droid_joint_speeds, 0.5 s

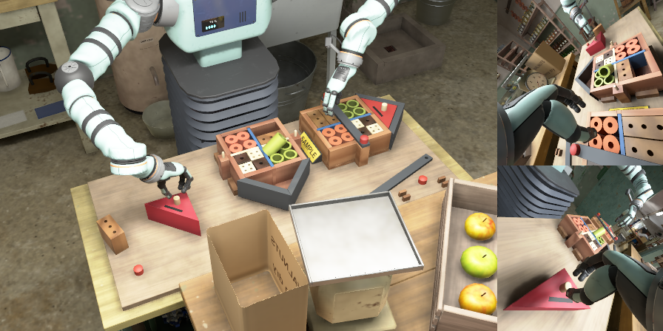R joints 68 64 -63 68 154 -99 -62, 523 -302 121, 0 0 -100, -25 97 0, 23, tips 13 22 104, 20 57 105, 5 57 105. L joints 90 79 -87 122 95 -44 28, 456 161 179, 0 -1 -100, -63 78 0, 39, tips 13 -13 105, 20 -65 105, 5 -65 105. Torso joints 247. Base. Camera 1480 -458 1107, -68 25 -69, 38 93 -4

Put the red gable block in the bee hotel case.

[-0.08, -0.07, 0.01, -0.06, -0.07, 0.06, -0.09, 0.84, 0.000, 0.010, 0.000, 0.000, -0.010, 0.000, 0.000, -0.008, 0.000, 0.00, 0.00, 0.00, 0.00, 0.00, 0.00, 0.00, 0.52, 0.000, 0.000, 0.000, 0.000, 0.000, 0.000, 0.000, 0.000, 0.000, 0.000, 0.000, 0.000, 0.000]
